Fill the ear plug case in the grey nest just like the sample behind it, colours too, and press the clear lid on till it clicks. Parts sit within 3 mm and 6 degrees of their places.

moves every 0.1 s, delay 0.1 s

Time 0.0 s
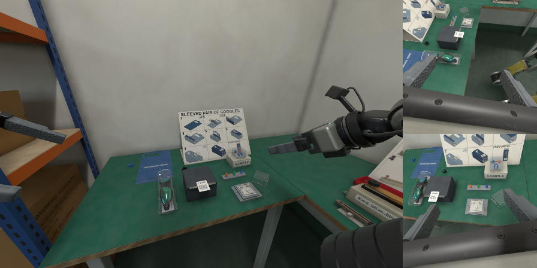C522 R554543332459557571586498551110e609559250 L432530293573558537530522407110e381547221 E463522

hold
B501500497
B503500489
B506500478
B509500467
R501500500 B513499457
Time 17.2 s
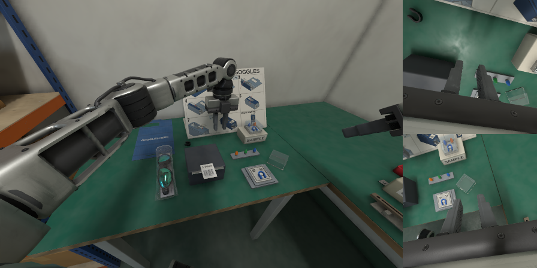C538 R576547309490579561598498519027e623531223 L512577358502600493598500522025e458531314 E515538

R464530527499495500500 L495498506
R464529527499495500500
R464530527499494500500
R464530526499494500500e485510535
R464531526499494500500
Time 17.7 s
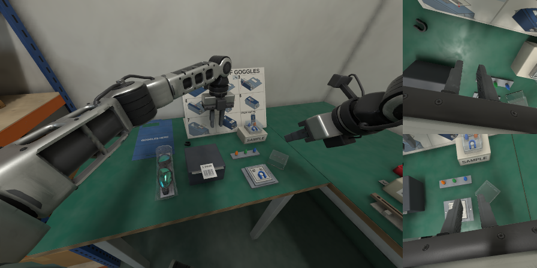C538 R557563323484580557596499529027e616537244 L511576360502600493598500521025e458530314 E515538

R464530526499494500500
R464531526498494500500
R464531525499494500500
R465530524499495500500
R470529520499495500500
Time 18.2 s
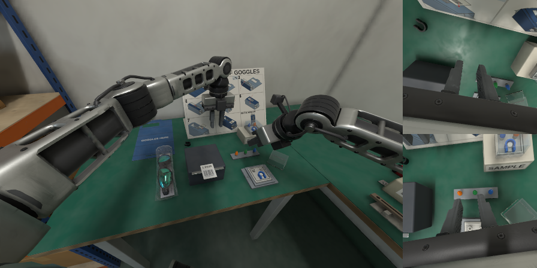C538 R538580337478582553592499539027e604545261 L511577359501600494598500522025e458531314 E515538

R477526515499496500500
R486525510500497500500
R492525506
R497523503
R499518501
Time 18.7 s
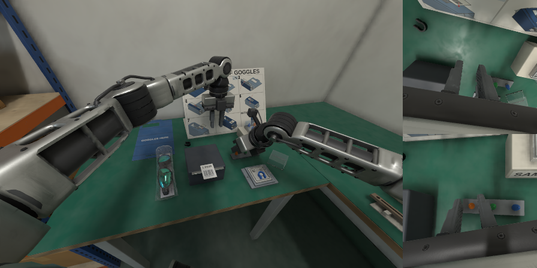C538 R530594342476582551590500543027e597551266 L511577359502600493598500522025e458531314 E515538

R500512500
hold
hold
hold
R500500500500500500482
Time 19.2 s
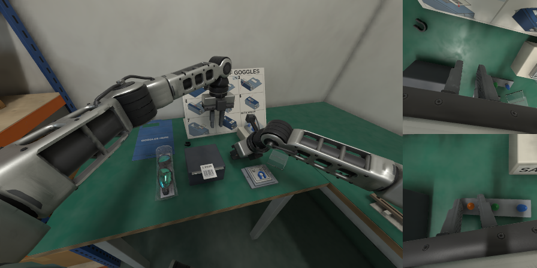C538 R530597342476582551590500543027e597553265 L511577359502600493598500522025e458531314 E515538

hold
hold
hold
R500497500
R500491500
R501484500
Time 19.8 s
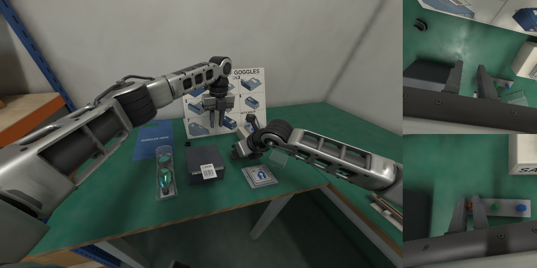C538 R530596342476582551590500543011e597553265 L511577359502600493598500522025e458531314 E515538

R502478499
R510477490e512487494
R523482476e525487480
R532490466
R533496465
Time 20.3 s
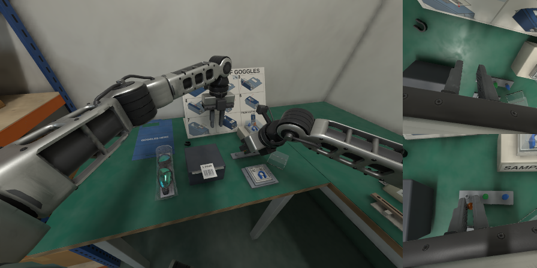C538 R538585333476582552590499543011e606546258 L511576359502600493598500521025e458530314 E515538

R528502471
R521508478
R513512486
R506515493
R501512498
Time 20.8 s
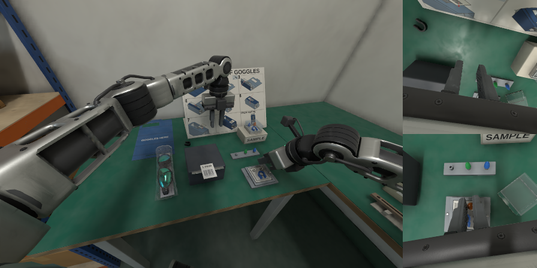C538 R548588323476582552590500543011e614547246 L511576359502600493598500522025e458530314 E515538

hold
R500501500
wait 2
R500502500500501501500
R500504500499501502500
R500505500499500502500
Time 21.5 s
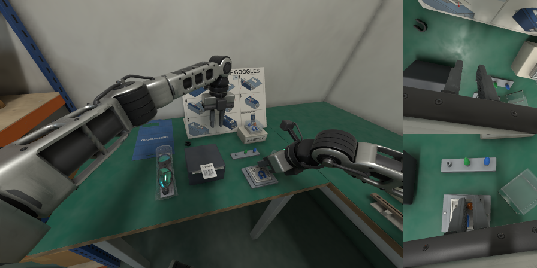C538 R548591323475582551591501542011e614548245 L511576359502600493598500522025e458530314 E515538

R500506500
R500507499
R500507500
hold
hold
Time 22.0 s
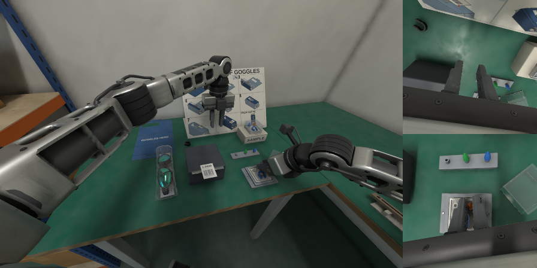C538 R548594323474582551590502543011e614549244 L511576359502600493598500522025e458530314 E515538

hold
R500500500500500500506
hold
hold
hold
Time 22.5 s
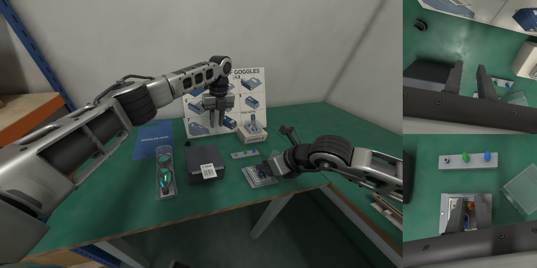C538 R548594323474582551590502543017e614550244 L511576359502600493598500522025e458530314 E515538

R500495500
R500485500
R501479508500504500509
R502478521500511500500
R503484534501518499500
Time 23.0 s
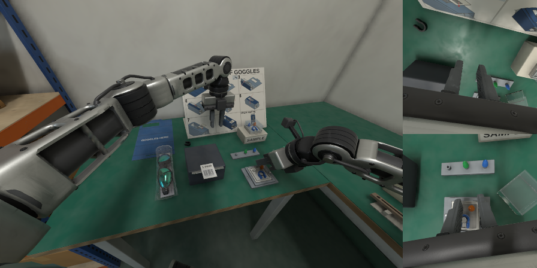C538 R548588325476582552592502539026e614548246 L511576359502600494598500522025e458530314 E515538

R504495542501523499500e478497534
R504504541500523499500e476501532
R504509533500519499500e477504526
R503514521501513499500
R502520512501506499500
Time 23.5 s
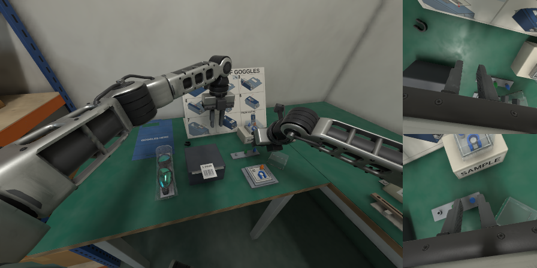C538 R550589345499582557600500502026e602548262 L511576359502600494598500522025e458530314 E515538

R500522506
R500518502
R500511500
R500504500
hold
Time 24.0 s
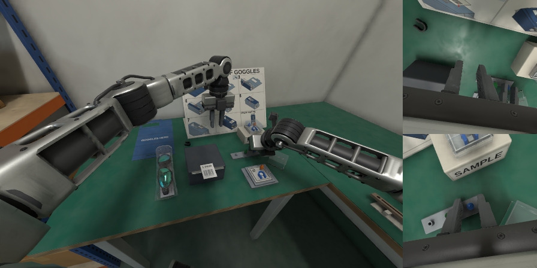C538 R551596346500582558600500501026e600552262 L511576359502600493598500522025e458530314 E515538

hold
hold
R500501500500500500483
hold
hold
hold
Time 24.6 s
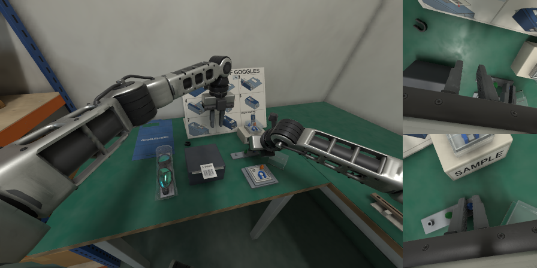C538 R550596346500582558600500501011e600552262 L511576359502600493598500522025e458530314 E515538

R501497500
R501491500500501500497
R500484499
R500477498500500500500
R496477487
R489483469
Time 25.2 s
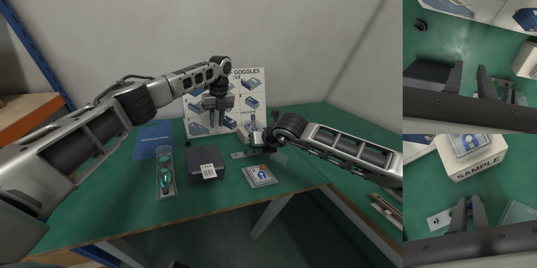C538 R550589346500582558600500500011e601549262 L511576359502600493598500522025e458530314 E515538

R485490456
R484495454e509499490
R487501461e507500492
R490508471
R493513482
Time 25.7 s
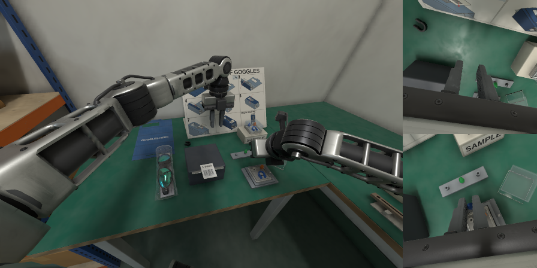C538 R544585326500582558600500500011e606548258 L511576359502600493598500522025e458530314 E515538

R497514491
R499512497
hold
hold
hold
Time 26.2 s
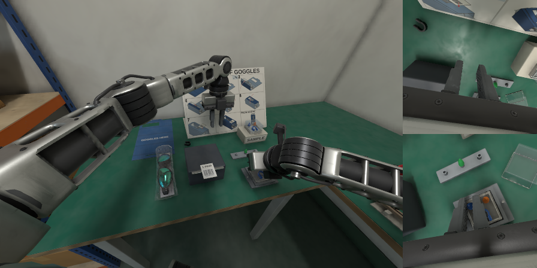C538 R542591321500582558600500500011e606551256 L511576359502600493598500522025e458530314 E515538

R500501500500500503500
R500502501500500505500
R501504500500500505500
R500506500
R500507500500500501500
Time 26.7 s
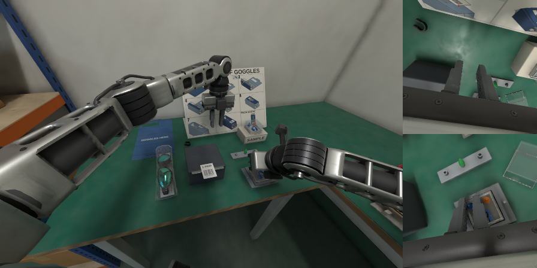C538 R542591322495582558600505500011e607552254 L511576359502600493598500522025e458530314 E515538

R500507500
R500505500
hold
hold
hold
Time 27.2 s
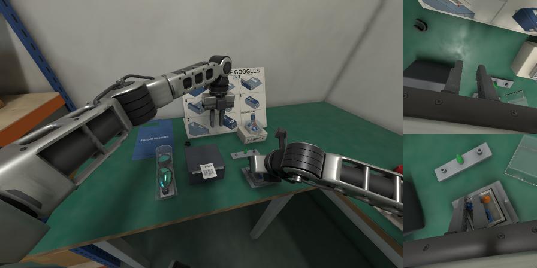C538 R542594322495582557600506500011e607553254 L511576359502600493598500522025e458530314 E515538

R500500500500500500506
hold
hold
hold
R500494500
R501483500
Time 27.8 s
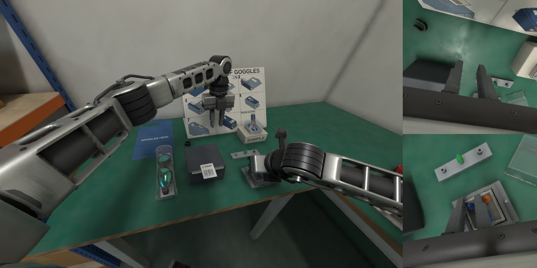C538 R542594321495582557600506500017e607553254 L511576359502600493598500522025e458530314 E515538

R507476503500505500540
R518476507499513499540
R528483511498521498540
R536490514497526498532e496490509
R539497515497529498500
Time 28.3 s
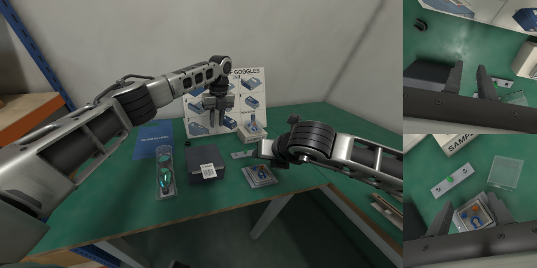C538 R551584325509583556598504478074e607549256 L511576359502600493598500522025e458530314 E515538

R538499514498529498500
R532503512499524498500
R525508510499517498500
R518513508499510498500
R510514507
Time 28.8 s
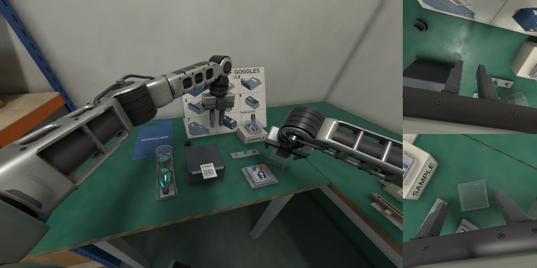C538 R568585331533584544580500440082e604547260 L511576359502600494598500522025e458530314 E515538

R504510504500501500500
R501504502
hold
R500500500
hold
R501503501
R502509504
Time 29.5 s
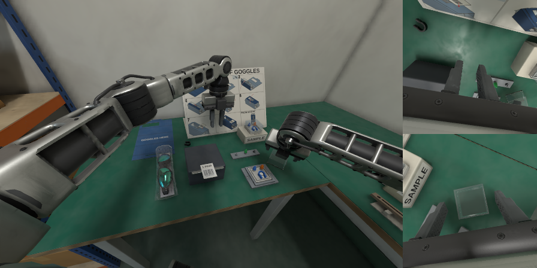C538 R570589333534584543579500439082e603549260 L511576359502600493598500522025e458530314 E515538

R503514505
R502516503
R501515501
R501513500
R500509500
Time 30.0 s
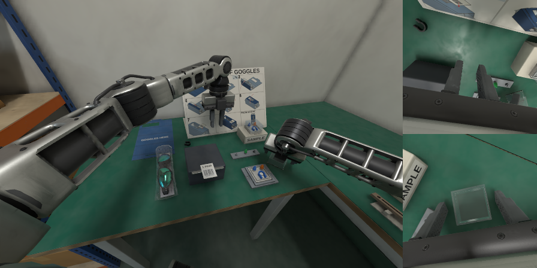C538 R571595334534584543579500439082e603552260 L511576359502600493598500522025e458530314 E515538

hold
hold
hold
R500499500500500500469
hold
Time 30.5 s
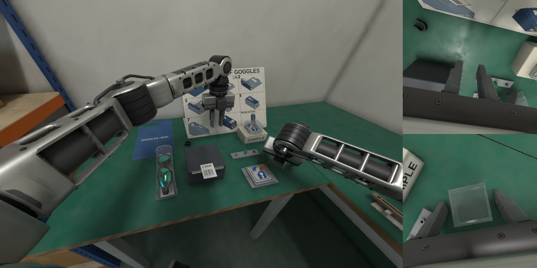C538 R570598334534584543579500439073e603553259 L511576359502600493598500522025e458530314 E515538

R500500500
hold
R500495500
R500484500
R498472499500498500500
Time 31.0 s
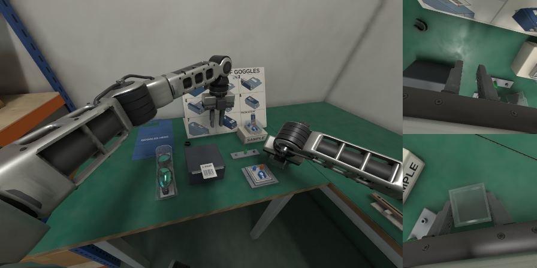C538 R570595334534584543579500439056e603552260 L511576359502600493598500522025e458530314 E515538

R493465495500494500500
R487470491500487500500
R480482487500479500500
R475493485500473500500
R472498483500471500500e512495486
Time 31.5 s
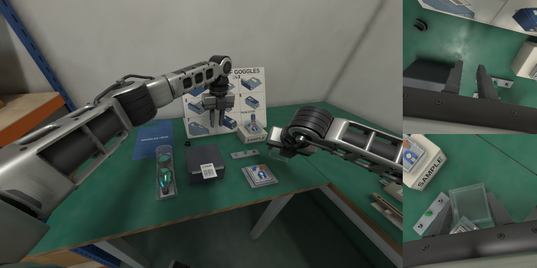C538 R562583329520584551593500464056e607547256 L511576359502600493598500522025e458530314 E515538

R471499482500471500500
R472499481500471500500
R475501482499473500500
R480502486499477500500
R485506490500484501500
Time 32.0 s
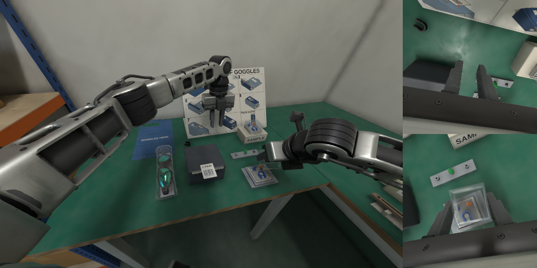C538 R550583321496584555600499509056e611546251 L511576359502600493598500522025e458530314 E515538

R490512493500491501500
R494516496500496500500
R497516499
R499511500
hold
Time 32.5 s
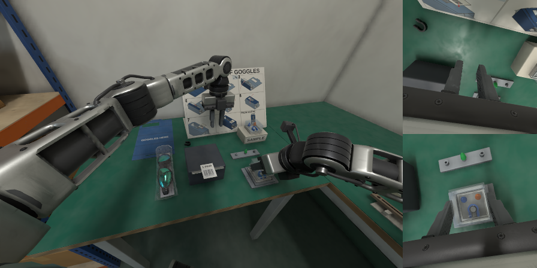C538 R546589318488584554598500522056e612549249 L511576359502600493598500522025e458530314 E515538

R501501500
hold
hold
R500503500499500500500
R500507500
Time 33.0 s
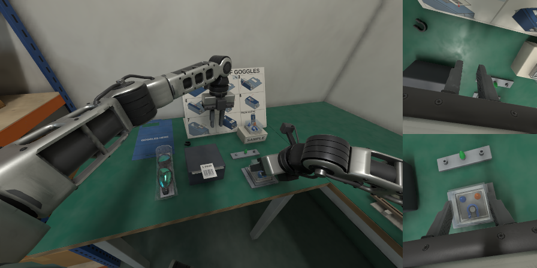C538 R546590318489584554598500521057e612549249 L511576359502600493598500522025e458530314 E515538

R500508501499500500500
R500507501499500500500
R500506500
R500506500
R500506500
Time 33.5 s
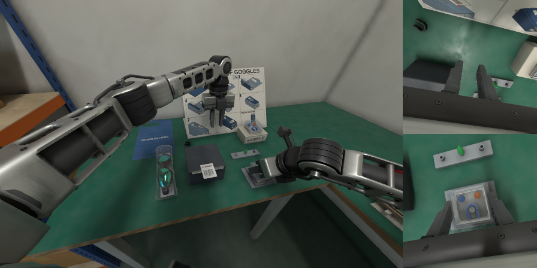C538 R546594319488584552598500521058e611551249 L511576359502600494598500522025e458530314 E515538

R500509500
R500512500
R500514500
R500515500
R500514500
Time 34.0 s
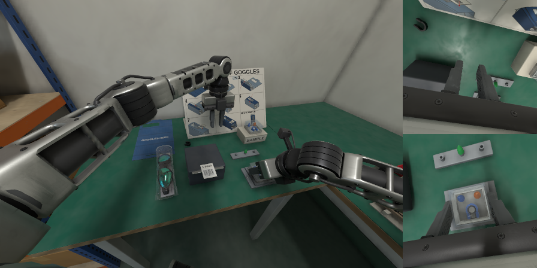C538 R546594319488584554598500521058e612551248 L511576360502600494598500521025e458530315 E515538

R500511500
R500508500
R500506500
R500504500
R500503500
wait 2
R500500500500500500500
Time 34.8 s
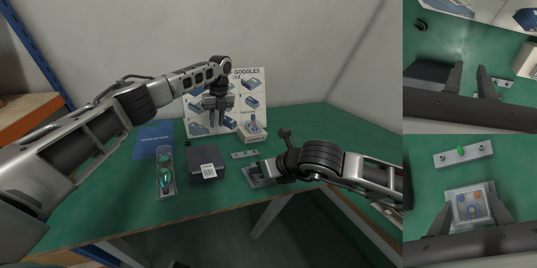C538 R546594318488584553598500521058e611551248 L511576359502600493598500522025e458530314 E515538

hold
hold
hold
R500500500500500500519
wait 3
R500498500
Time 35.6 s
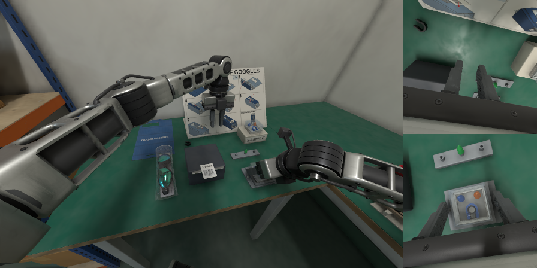C538 R546594318488584553598500521077e611551248 L511576359502600493598500522025e458530314 E515538

R500492500499500500500
R500481501
R499468501
R499460500
R500457500
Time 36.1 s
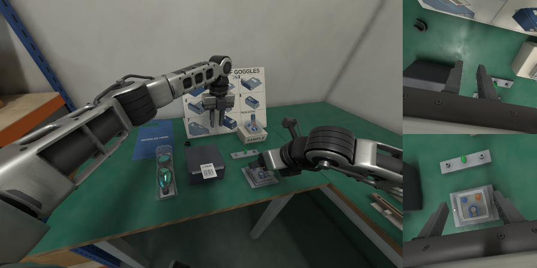C538 R546584319488584552598500521077e611548250 L511576359502600493598500522025e458530314 E515538

R500462500
R500472501
R500483501
R500493500
R500498500
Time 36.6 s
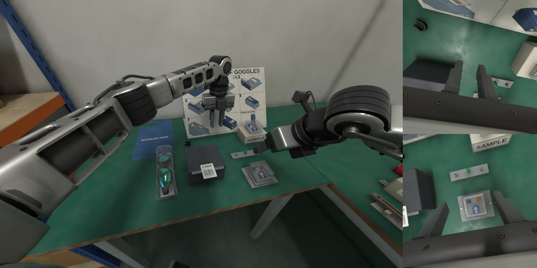C538 R546568319488585552598500521077e611540253 L511576359502600493598500522025e458530314 E515538

hold
hold
hold
hold
hold
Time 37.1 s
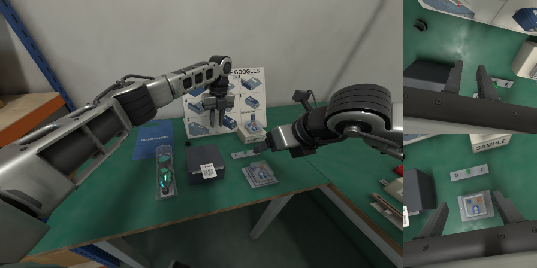C538 R546568319488584552598500521077e611540253 L511576359502600493598500522025e458530314 E515538

hold
hold
hold
hold
hold
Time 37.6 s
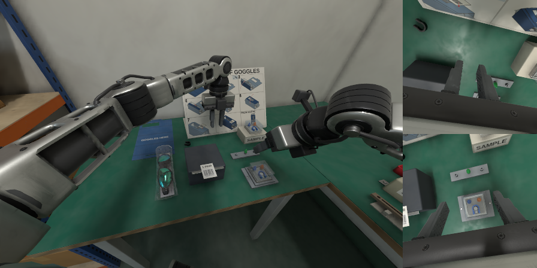C538 R546568319488584552598500521077e611540253 L511576359502600493598500522025e458530314 E515538

done
